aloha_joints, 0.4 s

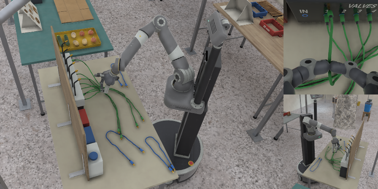R joints 46 50 79 120 109 -61 -19, 623 127 970, 47 3 -88, 37 -92 16, 0, tips 0 -14 159, 30 107 171, 0 7 160, -30 94 176. Torso joints 742. Base. Camera 231 1498 2454, 5 -68 -73, -98 -17 9
[0.795, 0.867, 1.382, 2.097, 1.905, -1.065, -0.325, 0.00, 0.000, -0.014, 0.159, 0.030, 0.107, 0.171, 0.000, 0.007, 0.160, -0.030, 0.094, 0.176, 0.742, 0.000, 0.000, 0.000]

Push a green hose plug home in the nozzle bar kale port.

[0.906, 0.994, 1.480, 2.122, 1.940, -1.045, -0.711, 0.00, 0.000, 0.006, 0.144, 0.030, 0.108, 0.170, 0.000, -0.021, 0.137, -0.030, 0.094, 0.176, 0.742, 0.000, 0.000, 0.000]
